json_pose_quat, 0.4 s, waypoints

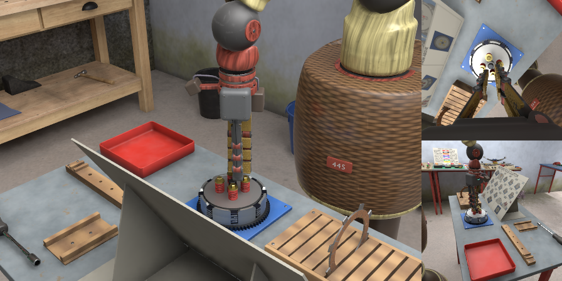R 466 -105 105, -1 0 -100, -90 -43 0, 16. Camera 1154 331 620, -71 -51 -49, -57 82 -3
{"arm": {"position": [0.466, -0.105, 0.105], "rotation": [0.000, -0.846, 0.533, 0.004], "gripper": 0.016}}

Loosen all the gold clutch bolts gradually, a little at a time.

{"arm": {"position": [0.486, -0.133, 0.104], "rotation": [-0.003, -0.508, 0.861, 0.003]}}
